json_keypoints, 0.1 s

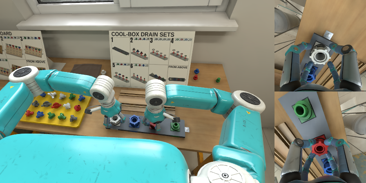R 327 -151 41, 1 0 -100, -31 95 -1, 37, tips 0 -24 122, 23 0 121, 0 27 122, -25 0 121. L 342 33 43, 0 0 -100, 39 92 0, 64, tips 0 39 123, 38 0 123, 0 -39 123, -38 0 123. Base. Camera 33 -142 630, 62 11 -78, 8 -99 -8
{"right": {"points": [326.3, -150.6, 161.1, 335.8, -178.4, 41.3, 318.2, -123.7, 41.0], "thumb": [0.0, -23.9, 121.8], "index": [22.6, 0.0, 121.1], "middle": [0.0, 26.9, 122.5], "ring": [-24.7, 0.0, 121.4]}, "left": {"points": [342.2, 32.8, 163.3, 358.2, 71.4, 43.2, 325.1, -6.1, 43.5], "thumb": [0.0, 39.0, 122.9], "index": [38.4, 0.0, 123.0], "middle": [0.0, -38.7, 123.0], "ring": [-38.5, 0.0, 123.0]}, "base": [0.0, 0.0, 0.000]}

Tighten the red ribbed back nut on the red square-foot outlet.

{"right": {"points": [327.1, -150.5, 160.4, 334.2, -171.3, 40.5, 321.2, -130.8, 40.3], "thumb": [0.0, -13.7, 117.5], "index": [8.6, 0.0, 115.0], "middle": [0.0, 7.7, 115.2], "ring": [-9.5, 0.0, 115.9]}, "left": {"points": [342.3, 32.9, 163.1, 358.3, 71.4, 43.0, 325.1, -5.9, 43.3], "thumb": [0.0, 39.3, 123.3], "index": [38.3, 0.0, 123.0], "middle": [0.0, -38.4, 122.9], "ring": [-39.2, 0.0, 123.0]}}
